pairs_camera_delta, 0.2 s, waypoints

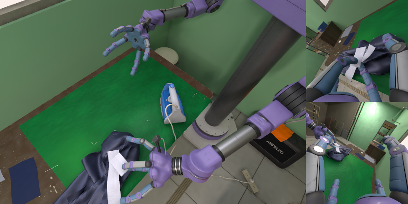R -127 -208 772, -41 80 -44, -88 -20 43, 195, tips 0 -110 179, 109 0 179, 0 109 179, -109 0 179. L -97 247 655, -93 14 33, 3 -88 47, 195, tips 0 110 179, 9 0 178, 0 -110 179, -12 0 179. Camera 810, 6 -53 -85

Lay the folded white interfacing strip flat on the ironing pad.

R: position x=+0 y=+0 z=+0 rotation rx=+0.0 ry=+0.1 rz=+0.1 | L: position x=+6 y=-5 z=-8 rotation rx=-0.5 ry=-2.7 rz=+3.4 thumb thumb_x=+0 thumb_y=+0 thumb_z=+0 index index_x=-3 index_y=+0 index_z=-1 ring ring_x=+7 ring_y=+0 ring_z=-4
